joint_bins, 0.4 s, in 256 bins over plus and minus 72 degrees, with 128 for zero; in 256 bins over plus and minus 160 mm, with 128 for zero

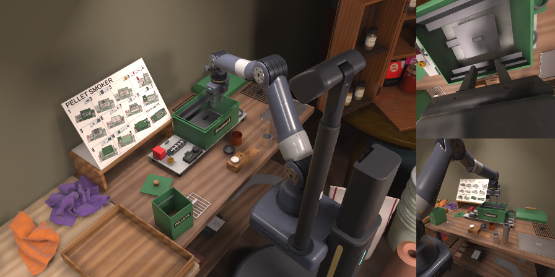R joints 14 45 60 2 72 -21, 612 -128 205, 7 1 -100, 12 -99 0, 43. Torso joints 507. Base. Camera -396 919 1278, 53 -52 -66, -71 -71 -1

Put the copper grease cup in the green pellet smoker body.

139 110 166 135 99 112 152 128 128 128 128
